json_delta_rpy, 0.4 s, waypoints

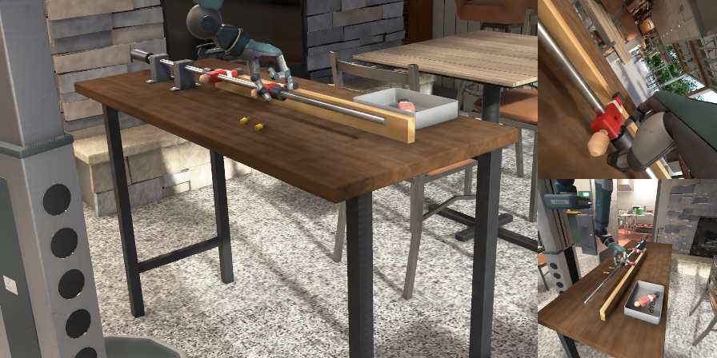R 450 -235 65, 13 -33 -94, 95 -24 21, 32, tips 15 15 124, 15 79 126, 6 44 69. Base. Camera -786 -1286 442, 70 62 -34, 65 -76 -6

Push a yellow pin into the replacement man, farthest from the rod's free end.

{"arm": {"position": {"x": -3.1, "y": 7.3, "z": 20.8}, "rotation": {"roll": 0.0, "pitch": 0.0, "yaw": 0.5}, "grip": 0.32, "thumb": {"thumb_x": -0.2, "thumb_y": 0.6, "thumb_z": 0.0}, "index": {"index_x": -0.1, "index_y": 0.2, "index_z": -0.1}, "middle": {"middle_x": 0.0, "middle_y": -1.0, "middle_z": 5.0}}, "base": {"forward": -0.1, "left": 0.0, "turn_left": 0.0}}
